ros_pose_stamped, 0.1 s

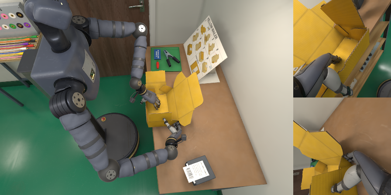R 509 -181 933, -23 96 -13, 76 10 -65, 96, tips 17 -8 124, 21 106 124, 4 107 126, -13 107 122, -28 104 102. L 393 -26 873, -9 5 -100, -90 42 10, 96, tips 16 8 123, 21 -106 124, 4 -104 125, -12 -107 121, -28 -103 103. Base. Camera 360 -575 1901, 2 51 -86, 99 -10 -4
right_pose: {position: {x: 0.5089, y: -0.1807, z: 0.9332}, orientation: {x: -0.641, y: -0.390, z: -0.203, w: 0.629}}
right_gripper: {position: 0.0960}
right_thumb: {thumb_x: 0.0167, thumb_y: -0.0077, thumb_z: 0.1237}
right_index: {index_x: 0.0210, index_y: 0.1061, index_z: 0.1240}
right_middle: {middle_x: 0.0038, middle_y: 0.1067, middle_z: 0.1257}
right_ring: {ring_x: -0.0125, ring_y: 0.1071, ring_z: 0.1217}
right_little: {little_x: -0.0284, little_y: 0.1039, little_z: 0.1025}
left_pose: {position: {x: 0.3927, y: -0.0265, z: 0.8731}, orientation: {x: 0.537, y: -0.842, z: -0.043, w: 0.025}}
left_gripper: {position: 0.0960}
left_thumb: {thumb_x: 0.0156, thumb_y: 0.0082, thumb_z: 0.1234}
left_index: {index_x: 0.0207, index_y: -0.1059, index_z: 0.1241}
left_middle: {middle_x: 0.0043, middle_y: -0.1043, middle_z: 0.1255}
left_ring: {ring_x: -0.0122, ring_y: -0.1069, ring_z: 0.1213}
left_little: {little_x: -0.0276, little_y: -0.1034, little_z: 0.1027}
base: {forward: 0.0000, left: 0.0000, turn_left: 0.000}

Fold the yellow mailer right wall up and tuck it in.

right_pose: {position: {x: 0.4949, y: -0.1825, z: 0.9370}, orientation: {x: -0.610, y: -0.435, z: -0.217, w: 0.625}}
right_thumb: {thumb_x: 0.0154, thumb_y: -0.0076, thumb_z: 0.1228}
right_index: {index_x: 0.0217, index_y: 0.1058, index_z: 0.1243}
right_middle: {middle_x: 0.0039, middle_y: 0.1059, middle_z: 0.1253}
right_ring: {ring_x: -0.0129, ring_y: 0.1059, ring_z: 0.1223}
right_little: {little_x: -0.0283, little_y: 0.1054, little_z: 0.1014}
left_pose: {position: {x: 0.3932, y: -0.0235, z: 0.8660}, orientation: {x: 0.537, y: -0.841, z: -0.058, w: 0.036}}
left_thumb: {thumb_x: 0.0154, thumb_y: 0.0081, thumb_z: 0.1229}
left_index: {index_x: 0.0207, index_y: -0.1064, index_z: 0.1239}
left_middle: {middle_x: 0.0049, middle_y: -0.1047, middle_z: 0.1261}
left_ring: {ring_x: -0.0122, ring_y: -0.1071, ring_z: 0.1213}
left_little: {little_x: -0.0278, little_y: -0.1049, little_z: 0.1023}
